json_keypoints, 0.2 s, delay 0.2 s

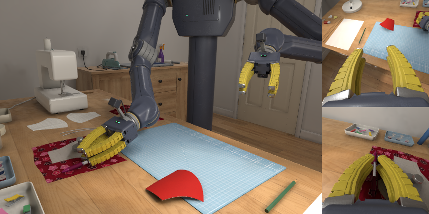R 854 -123 24, 90 -32 -31, -34 -94 0, 7. L 567 279 178, 82 -11 -56, -14 -99 0, 60. Camera 1312 265 311, -90 -35 -26, -36 93 0
{"right": {"points": [746.5, -84.3, 61.4, 858.5, -110.1, 24.2, 849.4, -135.5, 24.3]}, "left": {"points": [468.9, 292.7, 245.2, 561.6, 239.2, 177.7, 572.9, 318.8, 178.0]}}

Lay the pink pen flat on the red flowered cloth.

{"right": {"points": [747.2, -83.1, 62.5, 859.2, -108.7, 25.2, 849.9, -134.6, 25.3]}, "left": {"points": [468.9, 292.9, 245.2, 561.6, 239.6, 177.7, 572.9, 318.6, 178.0]}}
